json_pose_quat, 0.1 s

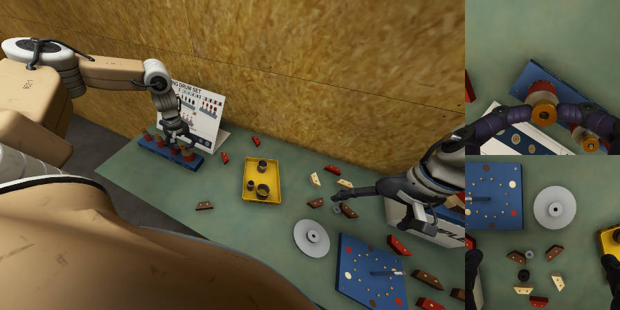R 357 -200 262, 0 0 -100, 0 100 0, 126, tips 0 -74 146, 0 74 147. L 369 427 144, -1 -1 -100, -62 79 0, 20, tips 0 20 129, 0 -16 130. Base. Head 28 51. Camera 83 37 653, 55 29 -78, 47 -88 0
{"right": {"position": [0.357, -0.200, 0.262], "rotation": [0.001, 0.000, -1.000, 0.000], "gripper": 0.126, "thumb": [0.000, -0.074, 0.146], "index": [0.000, 0.074, 0.147]}, "left": {"position": [0.369, 0.427, 0.144], "rotation": [0.005, 0.328, -0.945, 0.003], "gripper": 0.020, "thumb": [0.000, 0.020, 0.129], "index": [0.000, -0.016, 0.130]}, "base": [0.000, 0.000, 0.000], "head": [0.488, 0.898]}

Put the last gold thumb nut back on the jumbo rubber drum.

{"right": {"position": [0.356, -0.201, 0.262]}, "left": {"position": [0.389, 0.440, 0.144], "rotation": [0.000, 0.328, -0.945, 0.000], "gripper": 0.005, "thumb": [0.000, 0.014, 0.126], "index": [0.000, -0.007, 0.126]}}
